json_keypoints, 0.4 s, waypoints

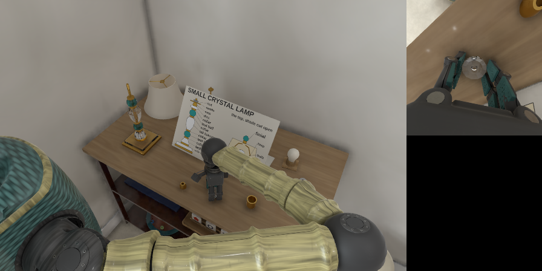R 559 -225 19, 0 0 -100, 76 64 0, 46. Base. Camera 30 -544 943, 58 40 -71, 54 -84 -3
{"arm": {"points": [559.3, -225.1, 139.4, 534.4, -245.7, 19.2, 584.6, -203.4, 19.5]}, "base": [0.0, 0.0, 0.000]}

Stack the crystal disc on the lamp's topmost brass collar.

{"arm": {"points": [560.5, -219.0, 169.7, 539.5, -236.4, 49.6, 582.1, -200.5, 49.8]}}
